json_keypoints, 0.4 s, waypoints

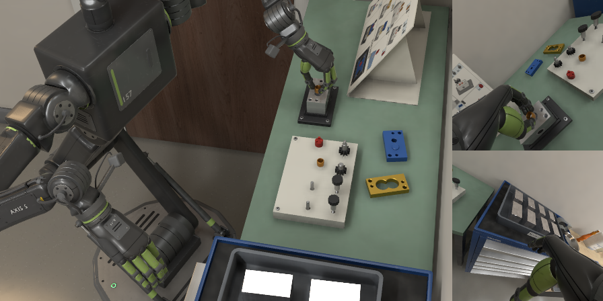R 401 -374 204, 0 0 -100, 100 0 0, 96, tips 15 -12 123, 21 106 124, 4 106 125, -13 107 122, -28 104 102. L 400 340 87, 0 1 -100, -98 -17 -1, 11, tips 16 -35 123, 24 -60 125, 7 -61 125, -10 -43 56, -22 -42 51. Base. Camera 1031 -796 1302, -44 51 -74, 82 57 -10
{"right": {"points": [400.8, -374.4, 323.6, 342.6, -374.3, 203.7, 458.6, -374.3, 203.6], "thumb": [15.0, -12.0, 123.1], "index": [21.1, 105.6, 124.2], "middle": [4.0, 106.3, 125.3], "ring": [-12.5, 106.7, 121.6], "little": [-28.1, 104.4, 102.2]}, "left": {"points": [399.5, 339.4, 206.7, 384.8, 337.4, 86.7, 415.2, 342.8, 86.8], "thumb": [15.6, -34.5, 123.5], "index": [23.5, -59.8, 124.7], "middle": [6.7, -60.9, 124.7], "ring": [-10.3, -43.0, 56.0], "little": [-22.0, -42.1, 51.2]}, "base": [0.0, 0.0, 0.000]}

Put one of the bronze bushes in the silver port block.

{"right": {"thumb": [14.9, -12.0, 123.1]}, "left": {"points": [400.1, 338.6, 200.8, 391.1, 339.1, 80.7, 410.8, 342.6, 80.9], "thumb": [15.6, -42.4, 121.2], "index": [23.3, -57.0, 123.8], "middle": [6.4, -55.5, 122.6], "ring": [-10.6, -42.5, 55.6], "little": [-21.6, -42.1, 51.2]}}
